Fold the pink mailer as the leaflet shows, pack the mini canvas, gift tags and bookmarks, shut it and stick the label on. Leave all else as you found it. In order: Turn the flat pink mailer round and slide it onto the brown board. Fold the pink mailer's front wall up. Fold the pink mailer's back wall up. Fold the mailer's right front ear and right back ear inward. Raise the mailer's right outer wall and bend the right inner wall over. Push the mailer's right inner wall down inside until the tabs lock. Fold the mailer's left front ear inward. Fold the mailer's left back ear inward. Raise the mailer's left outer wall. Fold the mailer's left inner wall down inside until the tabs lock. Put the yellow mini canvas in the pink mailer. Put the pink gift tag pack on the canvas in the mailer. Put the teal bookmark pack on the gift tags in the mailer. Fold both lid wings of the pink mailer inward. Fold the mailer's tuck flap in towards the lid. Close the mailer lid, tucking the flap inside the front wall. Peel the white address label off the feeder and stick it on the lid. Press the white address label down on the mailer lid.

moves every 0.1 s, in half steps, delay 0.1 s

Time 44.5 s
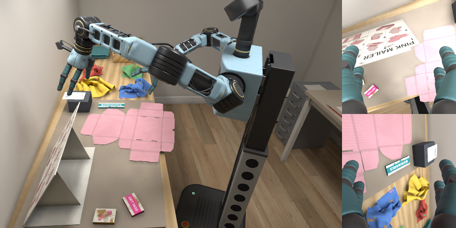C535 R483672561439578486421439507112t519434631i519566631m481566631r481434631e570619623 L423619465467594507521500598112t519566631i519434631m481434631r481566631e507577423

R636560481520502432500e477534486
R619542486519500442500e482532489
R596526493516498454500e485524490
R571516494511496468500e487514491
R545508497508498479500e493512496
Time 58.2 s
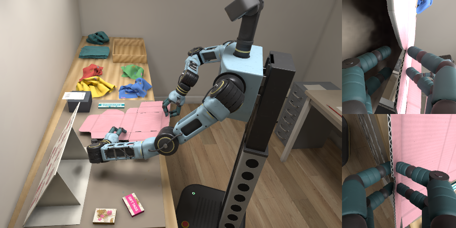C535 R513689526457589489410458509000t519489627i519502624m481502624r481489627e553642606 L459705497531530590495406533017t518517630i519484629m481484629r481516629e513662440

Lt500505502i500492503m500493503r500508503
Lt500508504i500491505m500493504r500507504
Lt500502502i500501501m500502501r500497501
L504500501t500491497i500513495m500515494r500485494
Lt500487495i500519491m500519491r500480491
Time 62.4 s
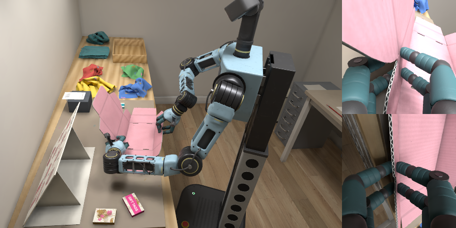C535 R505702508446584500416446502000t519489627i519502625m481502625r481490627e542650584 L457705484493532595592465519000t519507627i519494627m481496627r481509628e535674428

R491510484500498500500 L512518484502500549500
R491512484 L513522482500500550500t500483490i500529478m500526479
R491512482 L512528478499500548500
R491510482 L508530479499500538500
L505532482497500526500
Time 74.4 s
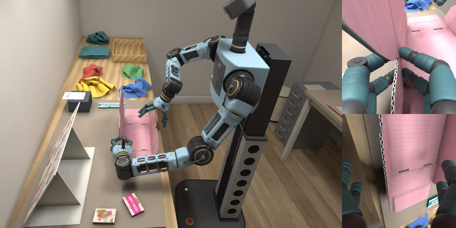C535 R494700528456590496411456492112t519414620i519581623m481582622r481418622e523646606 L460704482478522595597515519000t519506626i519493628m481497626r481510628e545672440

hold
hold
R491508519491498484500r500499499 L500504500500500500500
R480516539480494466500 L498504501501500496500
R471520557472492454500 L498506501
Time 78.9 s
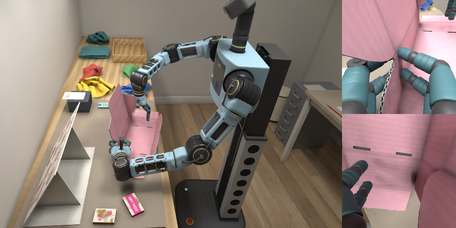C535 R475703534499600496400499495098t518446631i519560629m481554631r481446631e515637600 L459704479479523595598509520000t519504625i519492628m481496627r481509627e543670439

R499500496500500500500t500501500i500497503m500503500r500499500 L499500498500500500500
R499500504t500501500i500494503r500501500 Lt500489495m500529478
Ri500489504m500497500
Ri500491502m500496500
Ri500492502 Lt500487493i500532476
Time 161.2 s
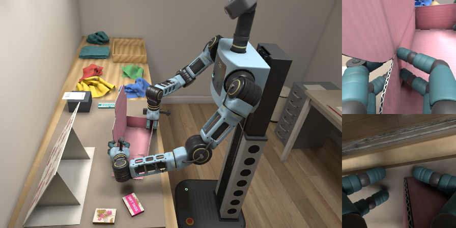C535 R495717528499600500494500400032t519477609i519525609m481522607r481478609e538669591 L458704478477525594597515520000t519503624i519491629m481494628r481507626e542669439

R499514502501500498500
Ri500500499m500500503
Ri500499500m500501504
hold
Rm500501505
Ri500499500
hold
R499504504497500497500i500499500m500502506
R497490503487500498500
R497482503479500498500i500499500m500503506
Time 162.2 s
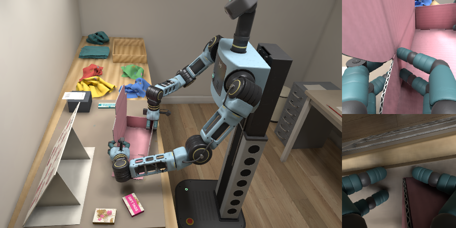C535 R495717528499600498495498400030t519478609i519523609m481522608r481478609e538669591 L458704478477525594597515520000t519503624i519491629m481494628r481507626e542669439

R496484499471500500500
R498490499473500500500i500499501
R498500499m500499499
R498506501490500501500m500497498
R500512500m500497497
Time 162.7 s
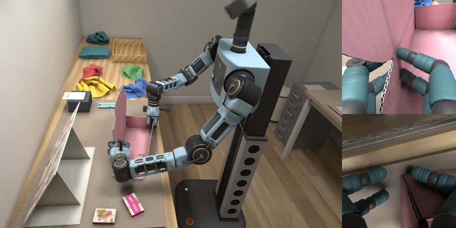C535 R495715528499598482495482402028t519478609i519522609m481526614r481478609e542669597 L458704478477525594597515520000t519503624i519491629m481494628r481507626e543670439

R498514501m500496496
R498514501
R498514501m500497496
Ri500500499
hold
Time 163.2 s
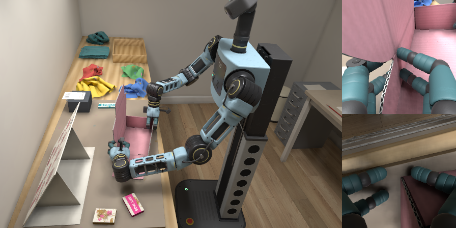C535 R495717527498598481495481402028t519478609i519522610m481523609r481478609e543669597 L458704478477525594597515520000t519503624i519491629m481494628r481507626e542669439

hold
R497504503501498498500t500499500
R495500504t500501500
R495498504499498498500t500503499i500495498m500495498r500505498
hold
hold
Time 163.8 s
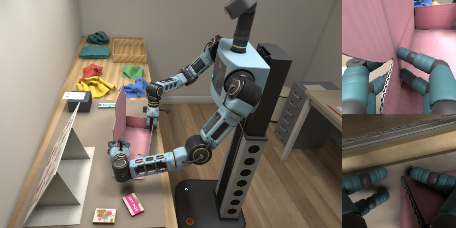C535 R494716528499598481496481402025t519479608i519520608m481522609r481479608e542669597 L458704478477525594597515520000t519503624i519491629m481494628r481507626e542670439

Rt500501499
Rt500503499i500497499m500494497r500504499
Rt500503499i500496499m500493497r500504499
Rt500503499i500496498m500493496r500504498
Rt500503499i500495498m500492496r500504498
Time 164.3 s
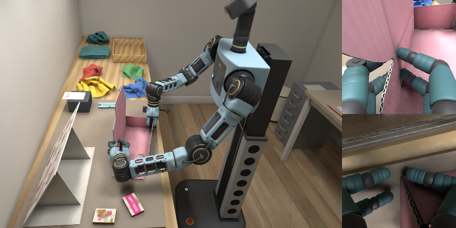C535 R494716528499598481497481402016t519483607i519515607m481519609r481485607e542669597 L458704478477525594597515520000t519503624i519491629m481494628r481507626e543670439

Rt500504499i500495498m500491495r500504498
Rt500504499m500490495r500504499
Rt500504499i500496499m500489495r500504499
Rt500504499i500496499m500489494r500505499
Rt500504499i500495499m500488494r500505499
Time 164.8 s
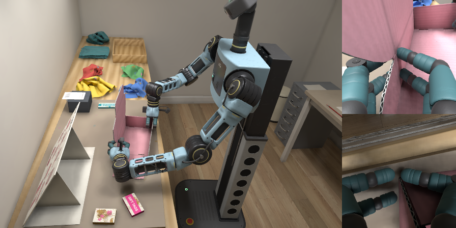C535 R494716527499598481497481402004t519489606i519509604m481516609r481491604e542669597 L458704478477525594597515520000t519503624i519491629m481495628r481507627e543670439

Rt500504499i500495498m500487492r500505498
Rt500504499i500495498m500486492r500505498
Rm500486491r500504498
Ri500498500m500488493r500502500
Rt500498502i500502503m500492496r500498502
Rt500496503i500505504m500496498r500495504
hold
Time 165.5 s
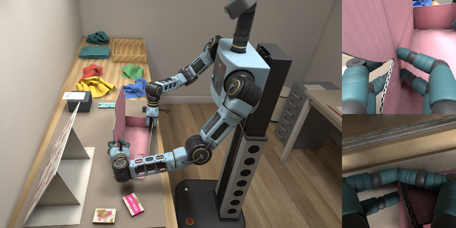C535 R494716527499598481497481402000t519491607i519507605m481515610r481493605e542669597 L458704478477525594597515520000t519503624i519491629m481495628r481507627e543670439

Rt500501500i500501500m500492495r500500501
Rt500507495i500491493m500483488r500509493
Rt500508493i500489490m500481485r500512490
Rt500508495i500489492m500480485r500511491
Rt500503499i500495498m500484489r500506496
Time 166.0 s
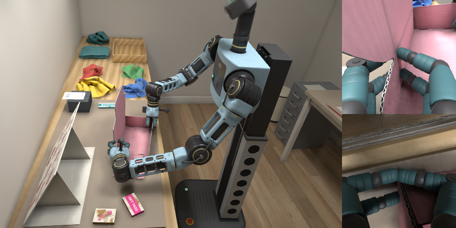C535 R494716527499598481497481402000t519493606i519505605m481514610r481495605e542669597 L458704478477525594597515520000t519503624i519491629m481495628r481507627e543670439

Rt500500502i500500502m500489494r500502500
Rt500496503i500505504m500493498r500498503
Rt500496502i500505503m500494498r500497503
Rm500494497
Rt500504497i500495496m500486490r500505496
Rt500509492i500487488m500479482r500513488
Rt500511490i500484485m500476478r500515485
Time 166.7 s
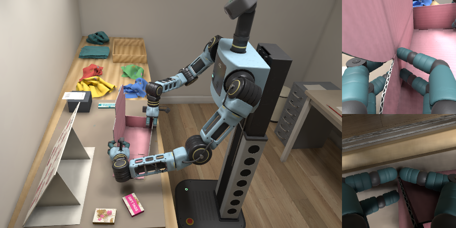C535 R494716527499598481497481402000t519492607i519507606m481515611r481494606e542669597 L458704478477525594597515520000t519503624i519491629m481495628r481507627e543670439

Rt500507495i500489491m500478481r500512489
Rt500503498i500495496m500482486r500509493
Rt500500501i500499500m500486491r500505497
Rt500497502i500504502m500490494r500501500
Rt500494503i500507504m500495497r500497502
R500504506m500494497
Rt500499500i500501500m500490494r500501499
Rt500507495i500490493m500482487r500509493
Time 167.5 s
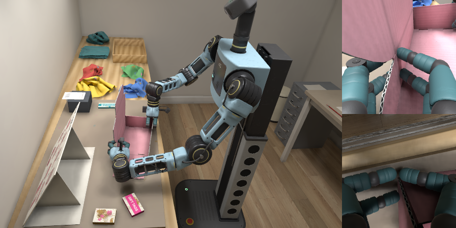C535 R494716527499598481497481402006t519488608i519510607m481515611r481493607e542669597 L458704478477525594597515520000t519503624i519491629m481495628r481507627e543670439

Rt500513490i500483485m500476478r500516485
Rm500476478
Rt500506495i500491492m500478480r500513488
R500502506500502494500t500503498i500496497m500481485r500509492
R499502504499502490500t500499500i500500501m500485489r500505496
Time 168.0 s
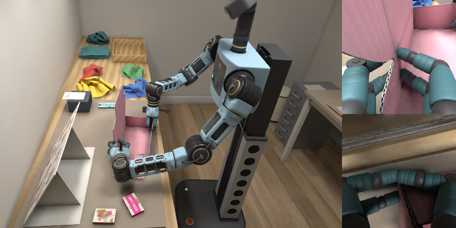C535 R494716527500598481497481402000t519493604i519504603m481514610r481495606e542669597 L458704478477525594597515520000t519503624i519491629m481495628r481507627e543670439

R501500504500502485500t500496502i500505503m500490493r500501499
R501500504500502485500t500494504i500508505m500495497r500497502
R499506504
R499510504t500502499i500498498m500487491r500505497
R499516504499500496500t500510492i500488489m500479483r500513489
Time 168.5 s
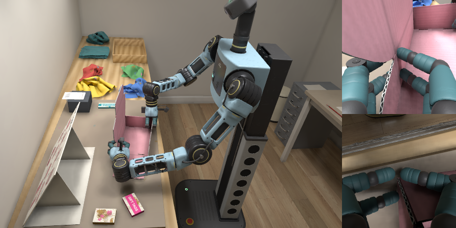C535 R494716527507598481495481402006t519488608i519510607m481514610r481493607e540669595 L458704478477525594597515520000t519503624i519491629m481494628r481507626e543670439

R499518504t500513489i500483484m500477479r500516485
R499520504t500509493i500487489
R499524504t500504497i500494496m500481485r500511491
Rt500501499i500498499m500484489r500508495
R499522504501502496500t500498501i500502502m500489494r500504499
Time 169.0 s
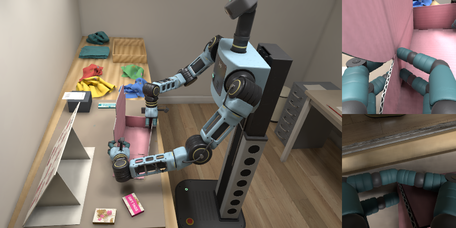C535 R494717527506598480496480402000t519493604i519504602m481513608r481494604e540669595 L458704478477525594597515520000t519503624i519491629m481494628r481507626e542669439

Rt500495503i500507504m500493498r500499503
Rt500494504i500508505m500495500r500498505
Rm500495500r500498504
Rt500503498i500496497m500488494r500505499
Rt500511491i500486488m500481487r500513490
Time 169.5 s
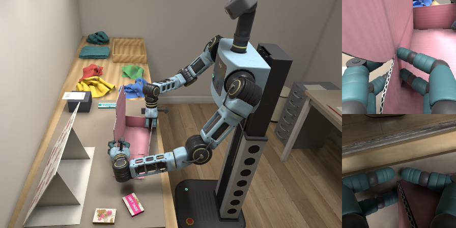C535 R494718527506598480496480402007t519488608i519511607m481513607r481492606e541669595 L458704478477524594597516520000t519503624i519491629m481494628r481507626e542669439

Rt500513489i500482484m500478483r500516486
Rt500509493i500487489
Rt500504497i500494496m500482488r500513490
Rt500501499i500499500m500486492r500509494
Rt500498502i500503503m500490497r500505498
Rt500495503i500507505m500495500r500500501
Rt500494504i500508505m500496501r500499502
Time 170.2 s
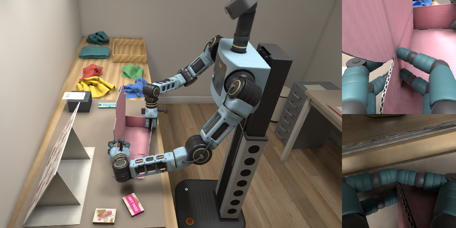C535 R494718527506598481496481402000t519492606i519505604m481512607r481493606e540669595 L458704478477524594597516520000t519503624i519491629m481494628r481507626e542669439

Rt500498501i500503502m500494499r500502500
Rt500506496i500492494m500486493r500509494
Rt500512490i500484486m500480485r500516487
Rt500512491i500484486m500479484r500516486
Rt500506495i500491492m500480485r500515487
